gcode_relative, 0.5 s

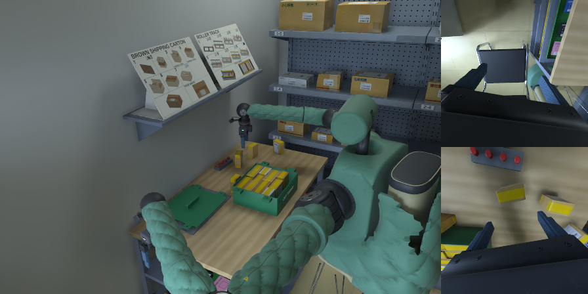R 909 -359 163, 0 0 -100, 49 -87 0, 93. L 474 606 223, 0 0 -100, 0 -100 0, 110. Base. Camera -370 1120 1103, 64 -63 -44, -72 -69 -5

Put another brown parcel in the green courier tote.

T1 G91 G1 X20.5 Y10.9 Z-26.5 A0.0 B-0.2 C-0.2 S93.1
